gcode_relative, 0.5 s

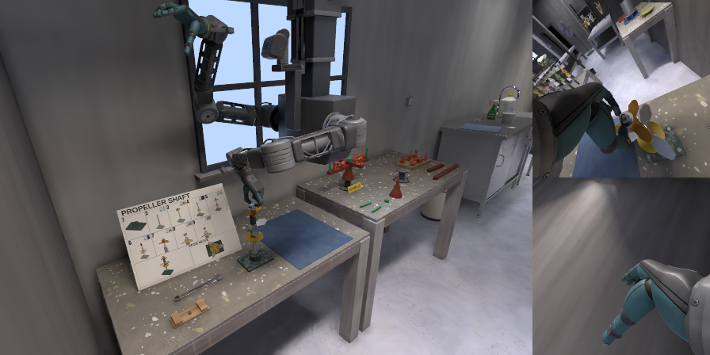R 566 4 935, 70 42 -58, 56 18 81, 96, tips 15 -12 123, 21 106 124, 4 106 125, -13 107 122. L 310 -24 277, 0 -2 -100, 20 -98 1, 12, tips 18 -27 107, 18 -64 108, 6 -45 63, -10 -42 56. Base. Camera 920 897 851, -55 -75 -37, -80 60 -3

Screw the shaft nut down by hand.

T2 G91 G1 X0.5 Y-2.1 Z0.2 A0.3 B0.4 C56.3 S12.8
T2 M100 (thumb) 0.0 -0.5 -1.0
T2 M100 (index) -0.4 -1.1 0.0
T2 M100 (middle) 0.0 1.2 10.2
T2 M100 (ring) 0.0 2.3 8.7
